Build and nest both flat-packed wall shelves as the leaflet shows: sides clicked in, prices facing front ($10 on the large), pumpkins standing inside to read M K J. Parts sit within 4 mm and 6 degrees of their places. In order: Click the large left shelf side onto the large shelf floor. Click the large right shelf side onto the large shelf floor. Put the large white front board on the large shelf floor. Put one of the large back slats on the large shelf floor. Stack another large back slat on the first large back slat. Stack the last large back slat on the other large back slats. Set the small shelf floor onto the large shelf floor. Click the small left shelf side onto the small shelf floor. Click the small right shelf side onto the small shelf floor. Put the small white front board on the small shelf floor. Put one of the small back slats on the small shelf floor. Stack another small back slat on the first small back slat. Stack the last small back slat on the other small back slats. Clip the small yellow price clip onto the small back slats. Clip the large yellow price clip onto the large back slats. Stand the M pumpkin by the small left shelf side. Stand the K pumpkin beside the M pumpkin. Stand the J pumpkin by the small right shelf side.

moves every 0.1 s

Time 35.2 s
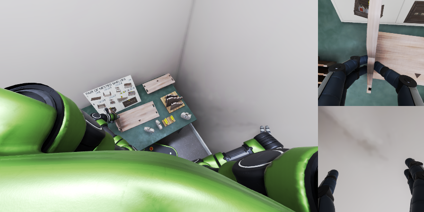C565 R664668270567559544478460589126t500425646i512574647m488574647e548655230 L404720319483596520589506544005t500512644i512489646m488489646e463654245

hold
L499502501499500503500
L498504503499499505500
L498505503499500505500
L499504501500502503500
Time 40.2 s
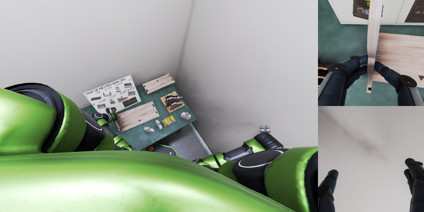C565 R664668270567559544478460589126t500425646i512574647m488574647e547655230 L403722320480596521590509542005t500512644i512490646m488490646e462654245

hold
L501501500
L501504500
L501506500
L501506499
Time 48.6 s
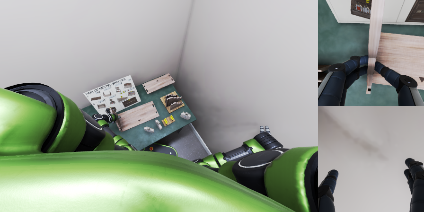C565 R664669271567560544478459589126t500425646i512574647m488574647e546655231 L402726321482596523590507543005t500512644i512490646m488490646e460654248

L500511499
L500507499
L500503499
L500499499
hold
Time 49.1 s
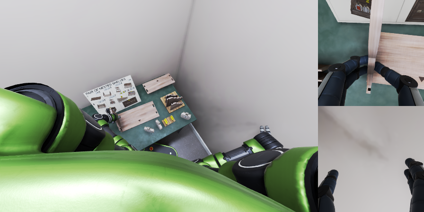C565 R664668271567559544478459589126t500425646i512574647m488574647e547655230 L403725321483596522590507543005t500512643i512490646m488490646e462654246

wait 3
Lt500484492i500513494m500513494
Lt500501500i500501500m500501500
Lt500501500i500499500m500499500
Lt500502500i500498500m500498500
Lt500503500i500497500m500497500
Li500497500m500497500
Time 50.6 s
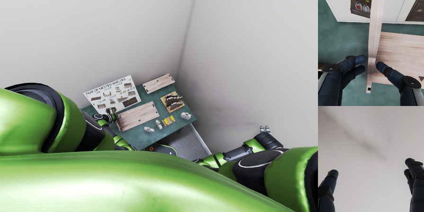C565 R664668270567559544478460589126t500425646i512574647m488574647e547655230 L404725320483596522590506543021t500520645i512481646m488481646e462654246

Lt500501501
hold
Lt500497500i500504500m500504500
Lt500495500m500505500
Lt500495500i500505500
Lt500495500i500505500m500505500
Lt500495500i500505500m500505500
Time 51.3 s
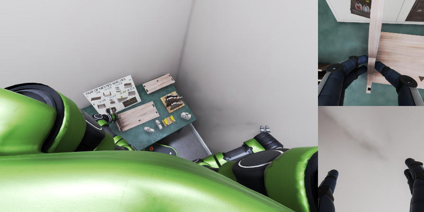C565 R664668270567559544478460589126t500425646i512574647m488574647e547655230 L404725320483596522590506543010t500514646i512487647m488487647e462654246

Lt500500499i500505500m500505500
Lt500494497i500504498m500504498
Lt500481491i500513494m500513494
Lt500470483i500522489m500522489
Lt500468480i500524487m500524487
Li500525487m500525487
Lt500470482
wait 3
L499504499
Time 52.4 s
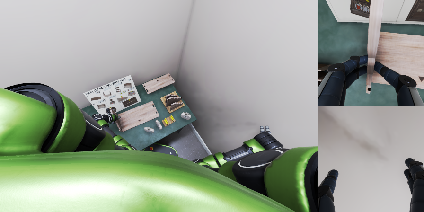C565 R664668270567559544478460589126t500425646i512574647m488574647e547655230 L404725320483596522590506543005t500511644i512489646m488489646e462654246

L499508499
L499513499
L500517499
L500517499
hold
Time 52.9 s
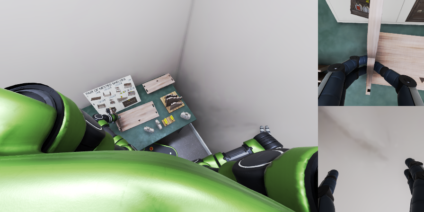C565 R664669271567560544478459589126t500425646i512574647m488574647e546655231 L402726322482596523590507543005t500511644i512489646m488489646e460654248

L499511498
L499506498
L499501498
L499497498
L499495498
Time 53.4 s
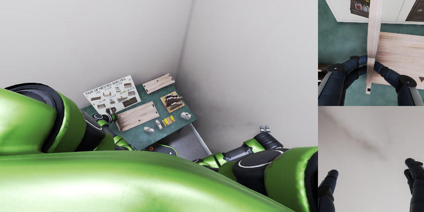C565 R664668270567560544478460589126t500425646i512574647m488574647e547655229 L403725320483596522590507543005t500511644i512489646m488489646e462654246

L499493499
L500493499
hold
hold
L500497499
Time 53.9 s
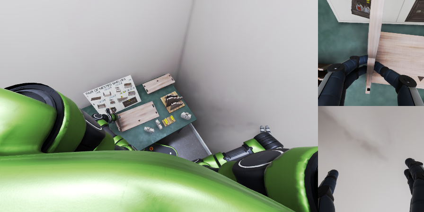C565 R664668270567559544478460589126t500425646i512574647m488574647e547655230 L403724320483596522590507543005t500511644i512489646m488488646e462654246

hold
hold
L500501499
L500503499
L500504499
hold
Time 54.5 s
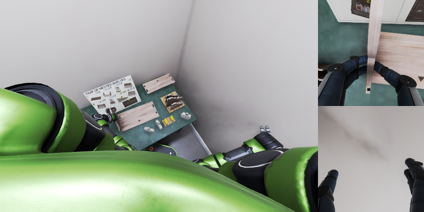C565 R664668270567559544478460589126t500425646i512574647m488574647e548655230 L403725320483596522590507543005t500511644i512489646m488488646e462654246

hold
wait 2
Lt500484492i500513494m500513494
Lt500501500i500501500m500501500
Lt500501500i500499500m500499500
Lt500502500i500498500m500498500
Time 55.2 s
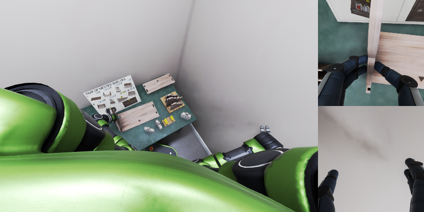C565 R664668270567559544478460589126t500425646i512574647m488574647e548655230 L403725320483596522590506543010t500514644i512487647m488487647e462654246

Lt500503500i500497500m500497500
L500500499t500504500i500495500m500495500
Lt500505501
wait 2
Li500499500
Lt500501500
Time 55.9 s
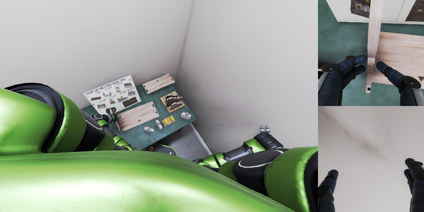C565 R664668270567559544478460589126t500425646i512574647m488574647e547655230 L403725320483596522590506543021t500520645i512481647m488481647e462654246

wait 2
L500488500
L500475500
L500459500500501500500
L499450503500503501500t500501500i500499500m500499500
L497454517502513507500
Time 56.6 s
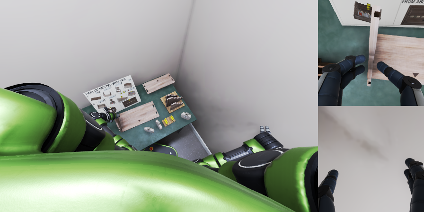C565 R664668270567559544478460589126t500425646i512574647m488574647e547655230 L404715321483596522591507542022t500520645i512481647m488481647e463654245

L495464534503525514500m500499500
L496479551505537520500m500499500
L499489561506544522500
L505495566506548523500
L511496567506549522500
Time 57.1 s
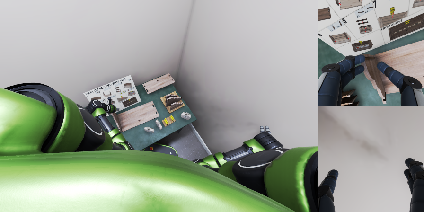C565 R664668270567559544478460589126t500425646i512574647m488574647e547655230 L402705340474589538596529498024t500521645i512480647m488480647e453655251

L519495566506548521500
L526493564506548519500
L533492561506547518500
L538491557505547517500
L544491553505546516500
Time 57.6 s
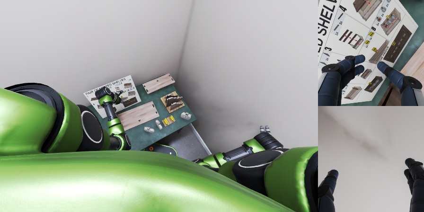C565 R664668270567559544478460589126t500425646i512574647m488574647e547655229 L413703366484578560564555446024t500521645i512480647m488480647e446655264

L548491550504545515500
L552491546503545514500
L555490542503544514500
L558490537502544513500
L561490533502544513500
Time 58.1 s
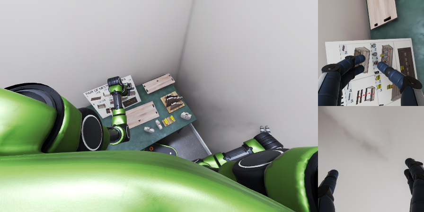C565 R664668270567559544478460589126t500425646i512574647m488574647e547655229 L434699385508575566509565425024t500521645i512480647m488480647e445653277

L564490528501545513500
L566490524500545513500
L567489519500545513500
L568489515499545513500
L569488510499545514500
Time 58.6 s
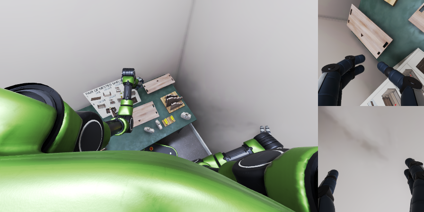C565 R664668270567560544478460589126t500425646i512574647m488574647e547655229 L461696395532578553452562438024t500521645i512480647m488480647e449649290

L570487506498545514500
L570486501497546514500
L570485497497546515500
L570483492496547515500
L569482489496547516500
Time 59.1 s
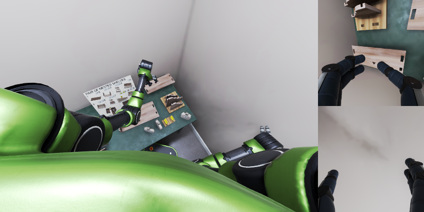C565 R664668270567560544478460589126t500425646i512574647m488574647e547655229 L490691395541588525413546481024t500521645i512480647m488480647e460643301

L568479485495548517500
L567477481495548518500
L565474477494548519500
L563471474494548520500
L560468472493547521500
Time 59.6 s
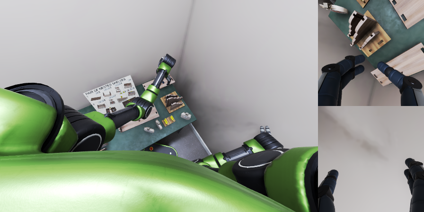C565 R664668270567560544478460589126t500425646i512574647m488574647e547655229 L516682387523597495411523539024t500521645i512480647m488480647e477635308

L557466470493545522500
L551465471494542521500
L544467472495537520500
L535472477496530516500
L525478482497522512500
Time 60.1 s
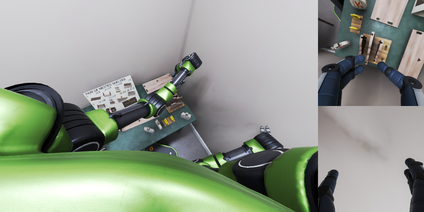C565 R664669270567560544478460589126t500425646i512574647m488574647e546655229 L535669376488598483442507581024t500521645i512480647m488480647e495625308

L515486489498514507500
L506492494
hold
hold
hold
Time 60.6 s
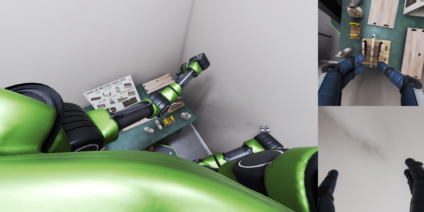C565 R664668270567560544478460589126t500425646i512574647m488574647e547655229 L539666374479596483452505588024t500521645i512480647m488480647e498623307

hold
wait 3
L497499499
hold
hold
hold
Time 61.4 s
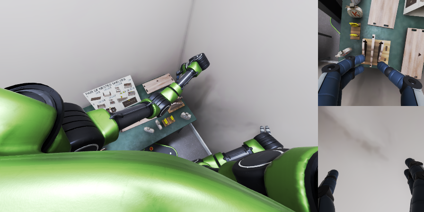C565 R664669270567560544478460589126t500425646i512574647m488574647e547655229 L539666374480596483452505588024t500521645i512480647m488480647e498623307

hold
R499500499 L499501499
R499505499e501506500 L499505499e501504501
R499512499e501513500 L499512499e501511501
R498520499e501521500 L499520499e501519501
R498527499e500525500 L498527499e501524501
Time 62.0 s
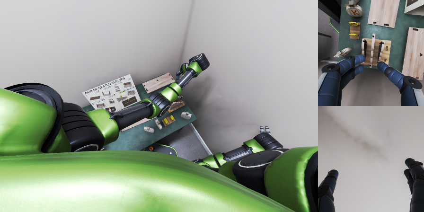C565 R664669270567560544478459589126t500425646i512574647m488574647e547654229 L539666374480596483452505588024t500521645i512480647m488480647e498622307

R499531499e499527499 L498532499e501526501
R499531499e500527500 L498531499e500526501
R499529499e500527500 L498529499e501526501
R498526499e501527500 L499526499e501525501
R498526499e501527500 L499526499e501525501
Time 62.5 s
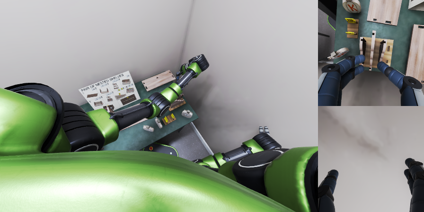C565 R664670270567559544478459589126t500425646i512574647m488574647e546654229 L539668374480596483452505588024t500521645i512480647m488480647e498622307

R498524499e502527500 L499525499e501525501
R499525499e501527500 L499525499e501525501
R499525500e501527500 L498526499e501525501
R499526500e501527500 L498526499e501525501
R499525499e501527500 L498526499e501525501
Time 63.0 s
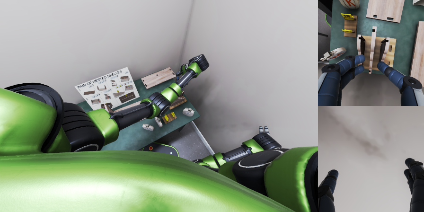C565 R664670270567560544478460589126t500425646i512574647m488574647e546654229 L539668374480596483452505588024t500521645i512480647m488480647e498622307

R499525499e501527500 L499525499e501525501
R499525499e501527500 L499525499e501525501
R499525499e501527500 L499525499e501525501
R499523499e502527501 L499523499e501525501
R499519499e503527501 L498519499e501524502
